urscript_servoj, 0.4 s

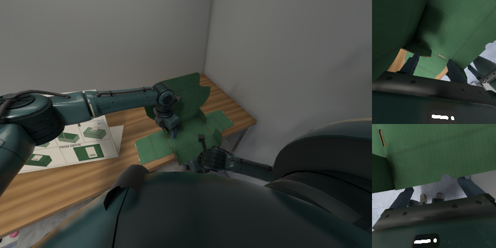R joints -1 40 -46 130 7 -82 51, 314 -156 -16, 41 5 -91, 11 -99 -1, 110. L joints 85 -1 -104 73 88 -75 9, 456 -70 79, 2 1 -100, -92 -39 -2, 70. Torso joints 441. Base. Head -20 50. Camera 100 -26 545, 60 -22 -77, -34 -94 0
servoj([-0.0138, 0.6905, -0.8029, 2.2730, 0.1242, -1.4325, 0.8951]) # right
rq_move(0) # right
servoj([1.4780, -0.0210, -1.8155, 1.2726, 1.5293, -1.3146, 0.1485]) # left
rq_move(94) # left
set_torso([0.441])
set_base([0.000, 0.000, 0.0000])
set_head([-0.3481, 0.8744])

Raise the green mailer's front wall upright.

servoj([0.0462, 0.6780, -0.7660, 2.3478, 0.1963, -1.5541, 0.8752]) # right
servoj([1.4611, -0.0232, -1.8173, 1.2456, 1.5369, -1.3090, 0.1213]) # left
rq_move(92) # left
set_head([-0.3468, 0.8738])
